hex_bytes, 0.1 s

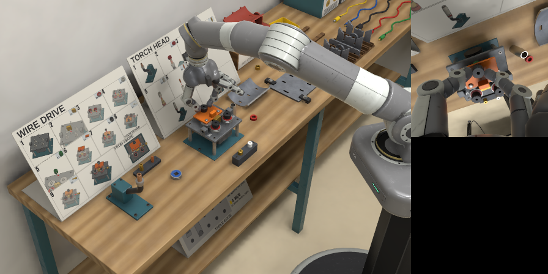R 0 1230 1504, 9 99 5, 88 -11 46, 21, tips 0 -26 176, 30 124 158, 0 19 178, -30 123 158. Base. Camera 2221, 0 68 74, 100 0 0

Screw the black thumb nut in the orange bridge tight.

8007FF7F88017BFA7CF728008008008007EA808800800800800800800800800800
